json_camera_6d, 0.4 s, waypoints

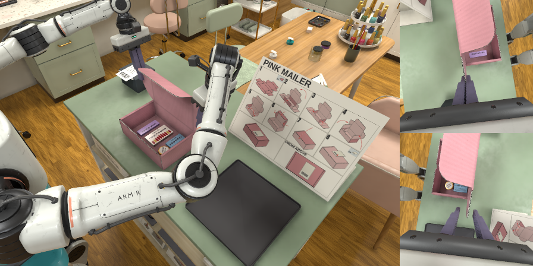R 18 -36 867, -16 55 82, 72 -50 48, 40. L -216 -214 1034, 15 79 60, -72 50 -48, 2. Base. Camera 776, 0 -68 -74
{"right": {"position": [0.018, -0.036, 0.867], "rotation": [-0.673, -0.668, 0.318, 0.722, -0.500, 0.478], "gripper": 0.040}, "left": {"position": [-0.216, -0.214, 1.034], "rotation": [0.675, 0.362, -0.642, -0.723, 0.500, -0.478], "gripper": 0.002}, "base": [0.000, 0.000, 0.000]}

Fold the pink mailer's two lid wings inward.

{"right": {"position": [0.017, -0.036, 0.867], "rotation": [-0.670, -0.671, 0.317, 0.724, -0.499, 0.475], "gripper": 0.000}, "left": {"position": [-0.216, -0.215, 1.033], "rotation": [0.674, 0.358, -0.646, -0.721, 0.505, -0.473], "gripper": 0.000}, "base": [0.000, 0.000, 0.001]}
